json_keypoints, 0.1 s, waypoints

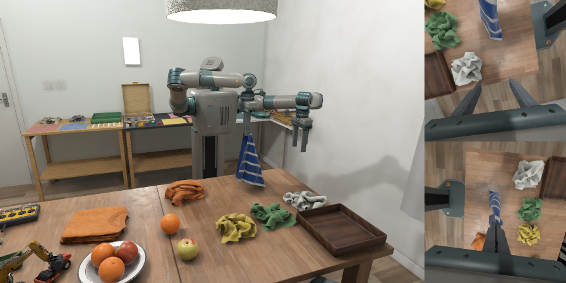R 578 1 338, 0 0 -100, 100 -3 0, 2. L 607 300 243, 0 0 -100, -100 8 0, 80. Base. Camera 1730 -536 712, -91 28 -32, 30 96 0
{"right": {"points": [577.3, 0.4, 457.6, 566.5, 1.0, 337.5, 589.0, 0.3, 337.6]}, "left": {"points": [607.1, 299.3, 362.6, 557.5, 303.9, 242.5, 657.3, 295.4, 242.7]}, "base": [0.0, 0.0, 0.000]}

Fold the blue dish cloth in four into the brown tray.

{"right": {"points": [577.1, 0.3, 458.6, 567.7, 1.0, 338.6, 588.2, 0.1, 338.7]}, "left": {"points": [607.6, 300.1, 363.5, 557.2, 304.0, 243.7, 657.0, 295.5, 243.3]}, "base": [0.0, -0.1, 0.001]}
